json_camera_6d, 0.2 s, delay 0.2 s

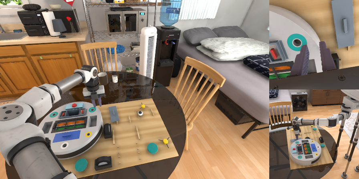R -224 91 756, 1 80 60, 97 -16 20, 22. Base. Camera 656, 0 -79 -61
{"arm": {"position": [-0.224, 0.091, 0.756], "rotation": [-0.253, -0.574, 0.778, 0.967, -0.157, 0.199], "gripper": 0.022}, "base": [0.000, 0.000, 0.000]}

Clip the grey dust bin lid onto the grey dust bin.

{"arm": {"position": [-0.152, 0.111, 0.795], "rotation": [-0.275, -0.564, 0.778, 0.961, -0.174, 0.214], "gripper": 0.022}, "base": [0.000, 0.000, 0.000]}
